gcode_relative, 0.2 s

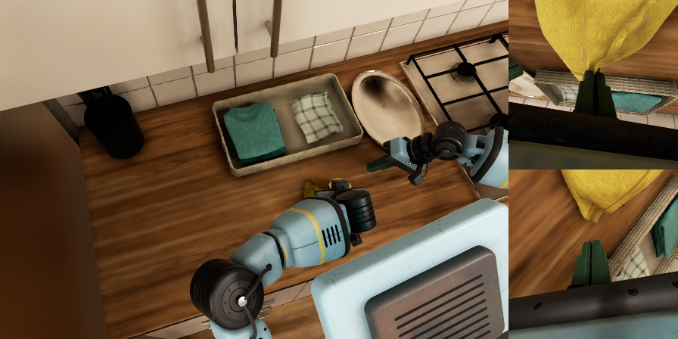R 587 -163 990, 23 57 -79, 31 73 61, 0. L 540 -17 1023, 51 -11 -85, 21 98 0, 2. Base. Camera 251 277 1944, 40 -13 -91, -29 -96 1

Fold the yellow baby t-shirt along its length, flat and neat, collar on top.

T1 G91 G1 X0.0 Y0.0 Z0.0 A0.0 B0.0 C0.0 S5.2
T2 G91 G1 X-5.1 Y-0.1 Z3.3 A-0.3 B-0.8 C0.7 S0.0
